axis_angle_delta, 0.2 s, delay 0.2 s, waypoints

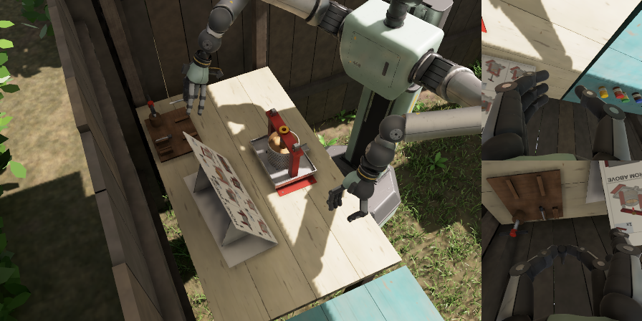R 695 -380 293, 46 -13 -88, 34 94 3, 8, tips 0 -13 144, 23 80 145, 0 13 145, -23 81 144. L 620 287 223, 41 -2 -91, 7 100 0, 43, tips 0 31 145, 23 -29 146, 0 -29 146, -23 -29 146. Base. Camera 1252 560 1366, -38 -45 -81, -73 68 -4

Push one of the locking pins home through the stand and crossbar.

right position: -7.7 7.8 1.7; rotation: -0.80 0.60 0.02 2.4; gripper: 0.0; thumb: 0.0 3.1 -1.8; index: 0.0 -0.1 0.0; middle: 0.0 -4.3 -3.1; ring: 0.0 -0.4 0.1
left position: 0.1 0.0 0.0; rotation: -0.44 0.36 -0.82 0.3; gripper: 4.3; thumb: 0.0 -0.1 0.0; index: 0.0 0.0 0.0; middle: 0.0 0.0 0.0; ring: 0.0 0.0 0.0
base: 0.0 0.0 0.0
